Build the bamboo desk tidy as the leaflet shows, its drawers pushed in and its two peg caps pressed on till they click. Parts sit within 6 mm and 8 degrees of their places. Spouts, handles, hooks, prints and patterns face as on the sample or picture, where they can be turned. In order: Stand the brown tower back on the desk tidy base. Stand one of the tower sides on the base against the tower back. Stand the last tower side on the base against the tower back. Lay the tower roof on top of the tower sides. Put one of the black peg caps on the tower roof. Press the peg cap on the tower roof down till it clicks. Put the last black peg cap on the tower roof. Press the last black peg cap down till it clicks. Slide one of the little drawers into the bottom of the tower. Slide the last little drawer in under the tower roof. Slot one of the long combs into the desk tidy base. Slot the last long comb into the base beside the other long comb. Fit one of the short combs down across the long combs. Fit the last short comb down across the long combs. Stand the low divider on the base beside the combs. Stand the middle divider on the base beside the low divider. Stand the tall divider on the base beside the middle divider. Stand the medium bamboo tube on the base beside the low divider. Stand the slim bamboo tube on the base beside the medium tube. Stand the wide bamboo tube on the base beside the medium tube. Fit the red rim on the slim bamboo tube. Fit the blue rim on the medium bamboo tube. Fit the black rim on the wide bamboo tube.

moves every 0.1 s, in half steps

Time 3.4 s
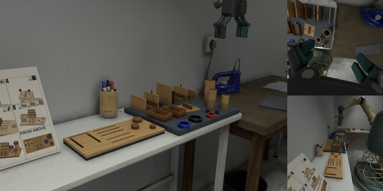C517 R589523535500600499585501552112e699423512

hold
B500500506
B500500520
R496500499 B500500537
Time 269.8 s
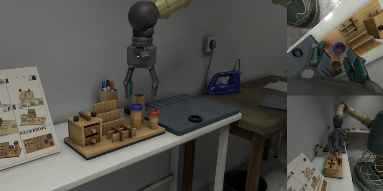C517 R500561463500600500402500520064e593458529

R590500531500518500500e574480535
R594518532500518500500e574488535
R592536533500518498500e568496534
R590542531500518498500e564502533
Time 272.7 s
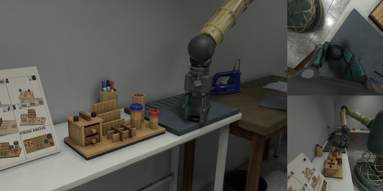C517 R548585479500600500414500551046e623460545

R500500500500500500490
R500500500500500500490
R500500500500500500490
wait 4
R500486498e506498501
R495472497e510490498
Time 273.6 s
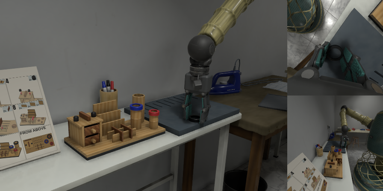C517 R548584479500600500414500551046e623460546

R475456496e498482490
R454446491e483478482
R433444486e466478475
R419444484e455482472
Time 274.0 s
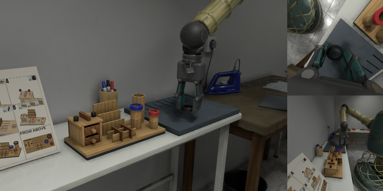C517 R541575478500600500414500551046e620456542

R412444483e449486471
R412446483e449488471
R410452483e447492470
R408456484e442496466
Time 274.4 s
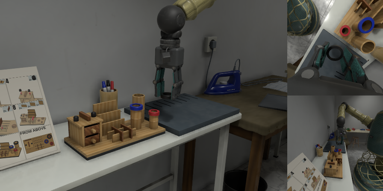C517 R519562474500600500414500551046e609453536

R406462482500500500500e438500465
R406468480e436504465
R416484482e439510469
R431500486e447514474
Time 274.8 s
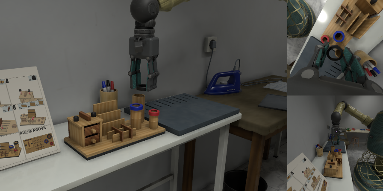C517 R500555470501600500414501551046e595454528

R458514492
R482520499
R496514501
hold
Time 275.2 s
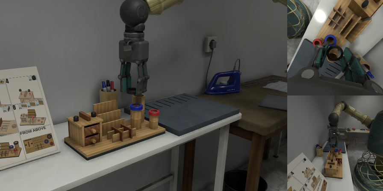C517 R494558470500600500414500551046e590457526

hold
hold
hold
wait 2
R505502505
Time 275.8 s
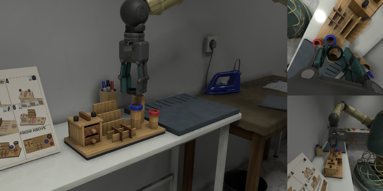C517 R494558470500600500414500551046e590457526

R508502515
R514504526
R519506531
R516512524e519510519
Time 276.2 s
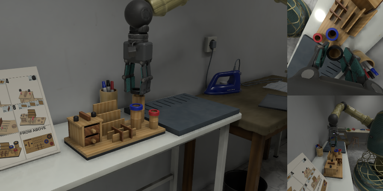C517 R497560475500600500414500551046e594457529

R508516515
R503516506
R500510500
R502510498
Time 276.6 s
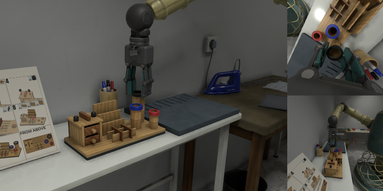C517 R498562476500600500414500551046e595458530

R500512500
R500514500
R500514500
R500512500
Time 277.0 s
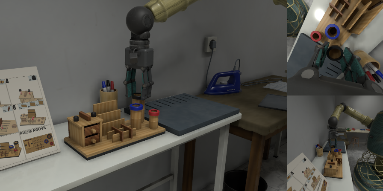C517 R498564476500600500414500551046e594459530

hold
R502506500
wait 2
R502512500
R502516500
R502518500
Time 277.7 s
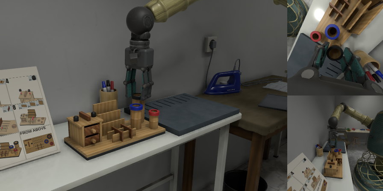C517 R498564476499600500414499551046e594459530

R502520500
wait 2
R502514502
R502508502
R502506500
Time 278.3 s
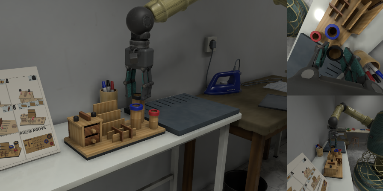C517 R498564476499600500414499551046e594459530

R502506500
hold
hold
R502506500498500498513
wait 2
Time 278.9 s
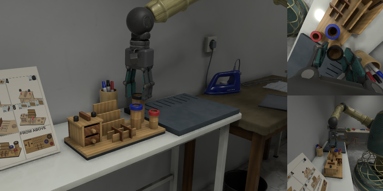C517 R498565476500600499414500551059e594459531

hold
hold
hold
hold
R500486500502500500512e504498501
